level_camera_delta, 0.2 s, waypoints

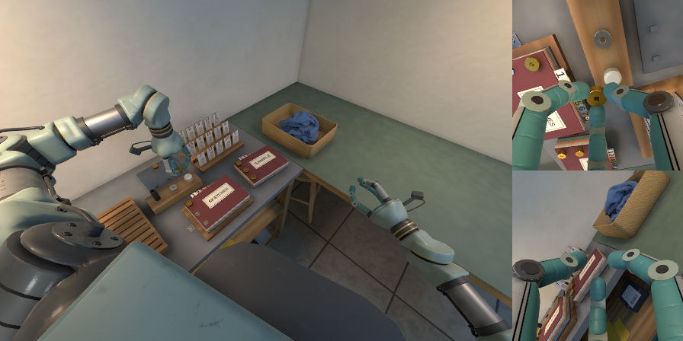R 332 504 382, -39 2 92, 10 99 2, 26, tips 0 -21 146, 18 10 146, -18 11 146. L -269 501 456, 0 100 0, -85 0 53, 18, tips 0 16 147, 15 -9 146, -15 -9 147. Base. Head 28 48. Camera 646, 0 75 66, 100 0 0

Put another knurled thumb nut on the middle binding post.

R500500500500500500501t500499499i500500500m500500500 L515502474500478500485t500495497i496503498m505504498 B500500500 E500500
